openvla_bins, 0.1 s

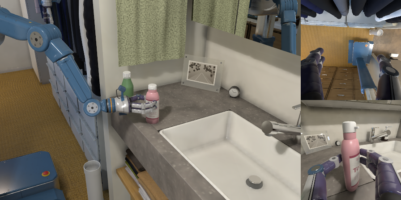R 3 7 1193, 98 -9 18, 20 45 -87, 35, tips 0 -26 144, 12 26 146, -12 26 146. L -603 -469 1768, 0 89 45, 47 40 -79, 126, tips 0 75 145, 12 -74 147, -12 -74 147. Camera 1495, 0 -89 -45

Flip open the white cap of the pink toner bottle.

127 120 124 128 128 128 42 128 128 128 128 128 128 128 128 128 128 128 128 128 128 128 220 128 128 128 128 128 128 128 128 128
